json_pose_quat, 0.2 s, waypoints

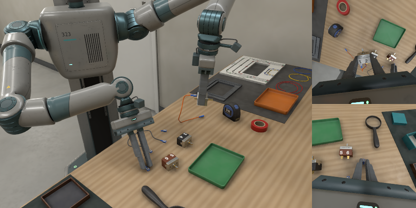R 625 149 17, 52 14 -84, 26 -96 0, 13. L 513 384 163, -3 -6 -100, 91 -41 0, 44. Camera 1242 54 608, -84 19 -51, 25 97 -4
{"right": {"position": [0.625, 0.149, 0.017], "rotation": [0.038, -0.950, -0.128, -0.281], "gripper": 0.013}, "left": {"position": [0.513, 0.384, 0.163], "rotation": [0.019, 0.839, 0.543, -0.029], "gripper": 0.044}}

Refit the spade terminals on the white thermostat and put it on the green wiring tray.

{"right": {"position": [0.625, 0.150, 0.015], "rotation": [0.038, -0.951, -0.128, -0.279], "gripper": 0.000}, "left": {"gripper": 0.034}}
